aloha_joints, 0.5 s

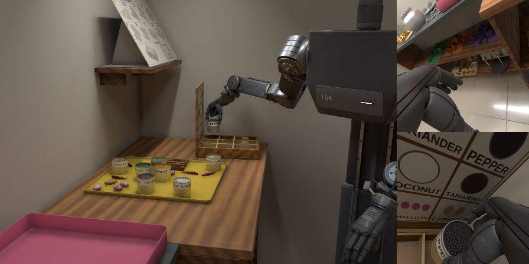R joints -52 29 94 63 65 -58 -8, -101 -769 118, 17 2 -98, 12 -99 0, 34, tips 13 7 105, 13 70 105, 5 38 53, -9 35 47, -18 35 43. L joints -7 54 -58 135 -16 -67 68, 266 149 4, 0 0 -100, -98 18 0, 81, tips 13 10 103, 18 -89 104, 3 -90 105, -11 -90 102, -24 -88 86. Torso joints 833. Base. Camera 1141 583 521, -63 -74 -24, -76 65 0
[-0.120, 0.935, -1.021, 2.353, -0.276, -1.162, 1.183, 1.00, 0.013, 0.010, 0.103, 0.018, -0.089, 0.104, 0.003, -0.090, 0.105, -0.011, -0.090, 0.102, -0.024, -0.088, 0.086, -0.906, 0.507, 1.639, 1.104, 1.131, -1.019, -0.138, 0.43, 0.013, 0.007, 0.105, 0.013, 0.070, 0.105, 0.005, 0.038, 0.053, -0.009, 0.035, 0.047, -0.018, 0.035, 0.043, 0.833, 0.000, 0.000, 0.000]

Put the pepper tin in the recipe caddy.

[-0.120, 0.935, -1.021, 2.353, -0.276, -1.161, 1.183, 1.00, 0.013, 0.010, 0.103, 0.018, -0.089, 0.104, 0.003, -0.089, 0.105, -0.011, -0.090, 0.102, -0.024, -0.088, 0.086, -0.867, 0.527, 1.599, 1.040, 1.111, -0.973, -0.167, 0.24, 0.014, 0.020, 0.104, 0.014, 0.055, 0.104, 0.005, 0.038, 0.053, -0.009, 0.035, 0.048, -0.018, 0.035, 0.042, 0.833, 0.000, 0.000, 0.000]
